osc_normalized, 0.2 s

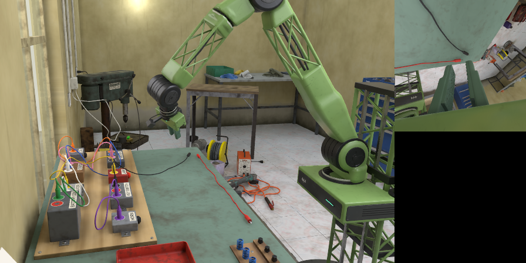R 717 -117 980, -24 -53 -82, 58 -75 31, 21. Base. Camera 882 1216 1374, -18 -95 -27, -98 18 2

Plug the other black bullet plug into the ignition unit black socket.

[-0.118, -0.190, -0.037, -0.063, 0.178, 0.133, 0.18, 0.000, 0.000, 0.000]
